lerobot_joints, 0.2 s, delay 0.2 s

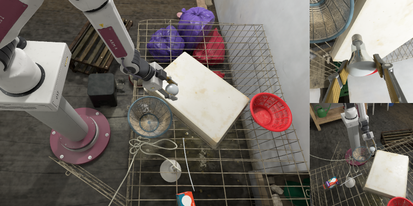R joints 0 41 120 -1 -25 6, 641 4 816, 68 1 -73, 5 100 6, 60. Camera 494 -389 1510, 8 43 -90, 100 -1 8
{"j1.pos": -0.3, "j2.pos": 41.5, "j3.pos": 120.3, "j4.pos": -0.7, "j5.pos": -25.0, "j6.pos": 5.5, "grip.pos": 41}

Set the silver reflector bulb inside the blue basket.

{"j1.pos": 7.4, "j2.pos": 39.0, "j3.pos": 134.7, "j4.pos": 0.6, "j5.pos": -36.4, "j6.pos": 1.0, "grip.pos": 39}
